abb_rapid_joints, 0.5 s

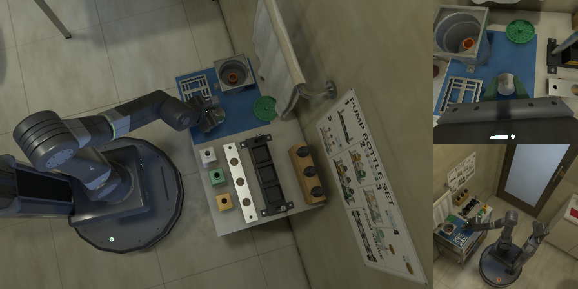R joints -27 12 114 -19 20 -153, 494 120 811, 55 15 -82, 26 -96 0, 34. Torso joints 218. Camera 417 -222 1984, 4 20 -98, 97 -22 0
MoveAbsJ [-26.6,12.2,113.9,-18.9,20.5,-153.0], vmax, fine, tool0;
g_MoveTo 33.9;
Set_torso [218.5];

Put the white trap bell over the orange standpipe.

MoveAbsJ [-26.5,12.4,113.7,-18.9,20.5,-153.1], vmax, fine, tool0;
g_MoveTo 3.9;
